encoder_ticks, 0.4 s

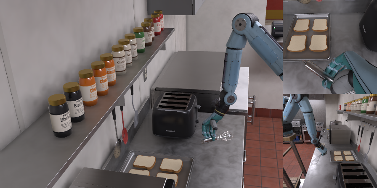R joints 36 45 13 135 -50 -22 56, 584 -112 161, -15 57 -81, 88 -30 -37, 15, tips 16 30 124, 21 60 125, 4 59 125, -13 58 122, -28 57 109. Torso joints 904. Camera 440 1440 1133, 28 -87 -41, -96 -28 -6
2457,2564,2200,3588,1484,1798,2680,15,16,30,124,21,60,125,4,59,125,-13,58,122,-28,57,109,904

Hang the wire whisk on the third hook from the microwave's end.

2656,2584,2432,3534,1399,1925,2930,1,15,49,118,21,50,122,4,54,123,-12,54,121,-28,57,109,904
